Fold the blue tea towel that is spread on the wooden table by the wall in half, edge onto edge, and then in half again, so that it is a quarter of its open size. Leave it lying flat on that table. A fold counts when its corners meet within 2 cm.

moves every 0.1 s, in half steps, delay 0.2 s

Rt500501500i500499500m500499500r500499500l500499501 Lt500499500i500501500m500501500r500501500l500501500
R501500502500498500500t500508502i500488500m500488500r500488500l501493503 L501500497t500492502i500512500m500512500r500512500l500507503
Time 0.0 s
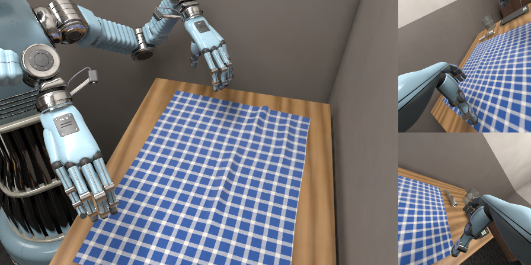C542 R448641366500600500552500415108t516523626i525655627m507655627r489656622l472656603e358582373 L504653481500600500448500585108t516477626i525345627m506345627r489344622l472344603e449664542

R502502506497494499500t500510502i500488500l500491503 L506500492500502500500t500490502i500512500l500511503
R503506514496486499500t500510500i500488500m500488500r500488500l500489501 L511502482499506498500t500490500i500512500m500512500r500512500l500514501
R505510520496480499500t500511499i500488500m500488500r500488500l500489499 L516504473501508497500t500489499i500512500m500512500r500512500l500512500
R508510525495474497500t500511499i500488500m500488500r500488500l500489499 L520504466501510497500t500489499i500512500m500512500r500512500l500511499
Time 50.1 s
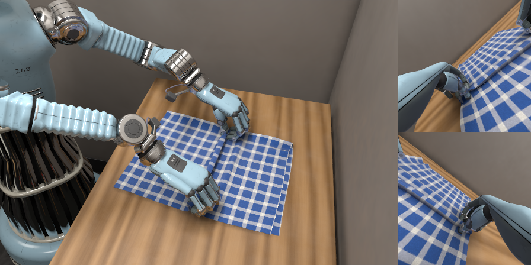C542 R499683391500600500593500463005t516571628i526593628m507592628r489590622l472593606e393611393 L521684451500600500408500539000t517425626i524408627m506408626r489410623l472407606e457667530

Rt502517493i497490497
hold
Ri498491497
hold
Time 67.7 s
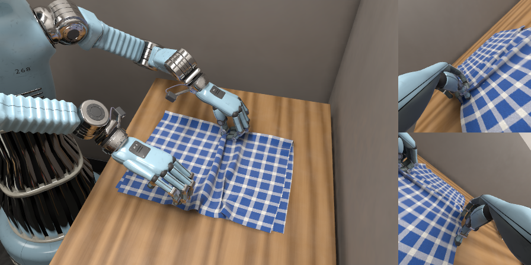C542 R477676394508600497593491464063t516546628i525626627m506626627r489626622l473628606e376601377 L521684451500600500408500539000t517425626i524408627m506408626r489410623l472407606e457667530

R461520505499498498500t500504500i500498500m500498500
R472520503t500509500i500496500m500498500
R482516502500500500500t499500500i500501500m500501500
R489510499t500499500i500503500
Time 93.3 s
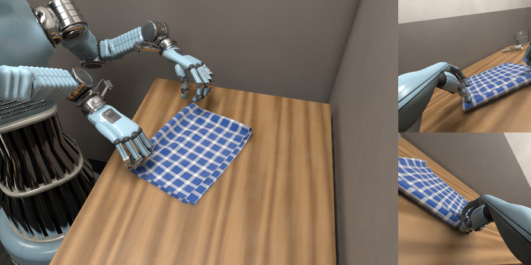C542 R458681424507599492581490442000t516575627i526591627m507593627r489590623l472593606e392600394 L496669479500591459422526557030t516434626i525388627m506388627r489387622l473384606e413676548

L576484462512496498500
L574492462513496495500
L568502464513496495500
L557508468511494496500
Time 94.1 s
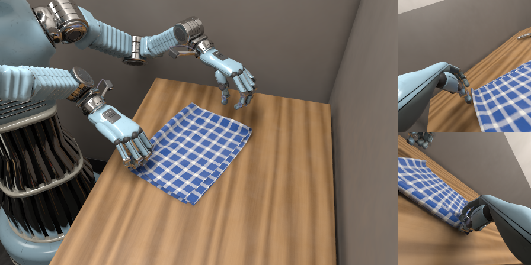C542 R458681424507599492581490442000t516575627i526591627m507593627r489590623l472593606e392600394 L525667465504597476420518557030t516434626i525388627m506388627r489387622l473384606e446669540

hold
hold
L499500498
hold
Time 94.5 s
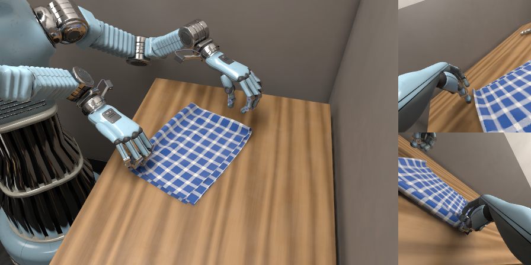C542 R458681424507599492581490443000t516575627i526591627m507593627r489590623l472593606e392600394 L527668464505597478419517556030t516434626i525388627m506388627r489387622l473384606e448668539

L499502498
L501504496504502501500
L500508487509504501500
L500512481511504502500
L503518478516506503500
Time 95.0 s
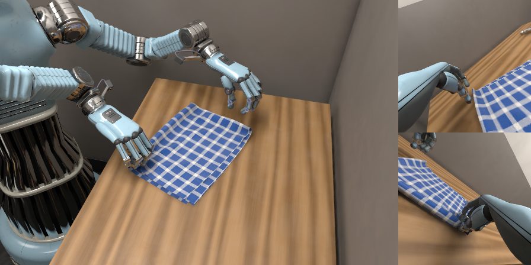C542 R458681424507599492581490443000t516575627i526591627m507593627r489590623l472593606e392600394 L527668463505598480420515557030t516434626i525388627m506388627r489387622l472384606e449667539

L504524475520508504500
L504530480518508504500
L504532488511504502500
L504532499
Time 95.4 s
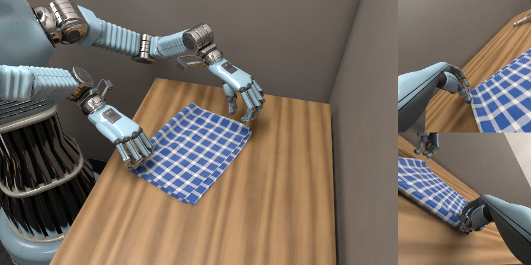C542 R458681424507599492581490442000t516575627i526591627m507593627r489590623l472593606e392600394 L528674458501600493422505563030t516434626i525388627m506388627r489387622l473384606e456664536

L505528509499500498500
L506522511497500499500
L505518509
L504514505
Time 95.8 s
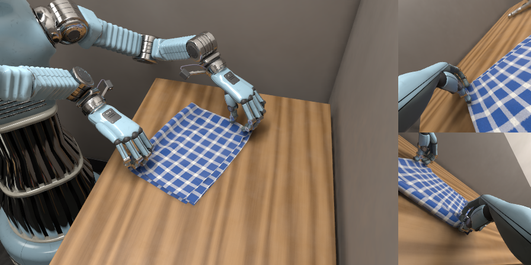C542 R458681424507599493581490443000t516575627i526591627m507593627r489590623l472593606e392600394 L529680459500600496423503564030t516434626i525388627m506388627r489387622l472384606e454665536

L501510504
L501504502
L501502502
L501496502
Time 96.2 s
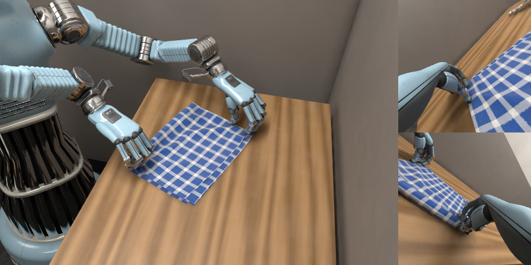C542 R458681424507599493581490443000t516575627i526591627m507593627r489590623l472593606e392600394 L530683460501600495423504564030t516434626i525388627m506388627r489387622l473384606e453666536

L500488500
L499478498
L497466497
L491460492
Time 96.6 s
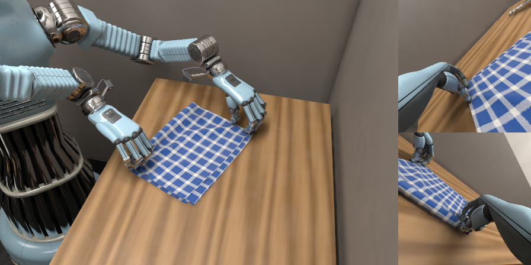C542 R458681424507599493581490443000t516575627i526591627m507593627r489590623l472593606e392600394 L530681460500600495423503564030t516434626i525388627m506388627r489387622l473384606e454665537

L483460480
L483472480
L492486490
hold
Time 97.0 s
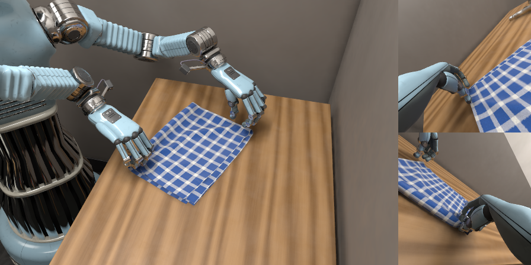C542 R458681424507599492581490443000t516575627i526591627m507593627r489590623l472593606e392600394 L528673457501600495423504564030t516434626i525388627m506388627r489387622l473384606e457662536

hold
L497500499
L497500497500502500500
L495498491501506502500
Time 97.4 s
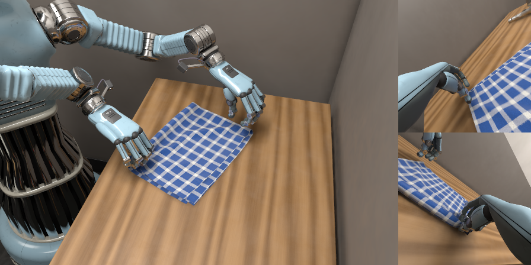C542 R458681424507599493581490443000t516575627i526591627m507593627r489590623l472593606e392600394 L527673457501600495423504564030t516434626i525388627m506388627r489387622l473384606e457662536

L489498480501510502500
L483496470503516501500
L478496459503522503500
L473496450504528505500e526490476
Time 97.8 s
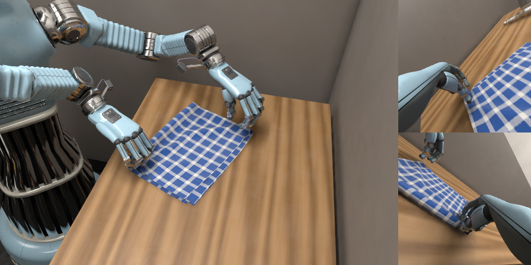C542 R458681424507599492581490443000t516575627i526591627m507593627r489590623l472593606e392600394 L525672453499600496428502570030t516434626i525388627m506388627r489387622l473384606e459661535

L467496446506532504500
L466496442506532504500
L464498443505532503500
L464500443505532503500
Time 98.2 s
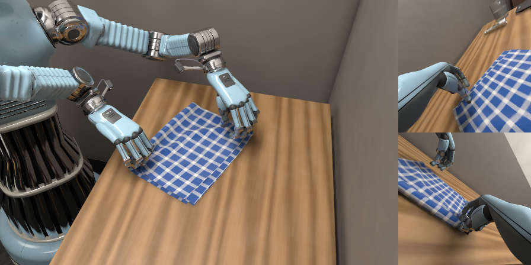C542 R458681424507599492581490442000t516575627i526591627m507593627r489590623l472593606e392600394 L518672441495600501446496584030t516434626i525388627m506388627r489387622l473384606e465658529

L462502443506532504500
L458504445505532503500
L456508445505532503500
L454510444505532503500
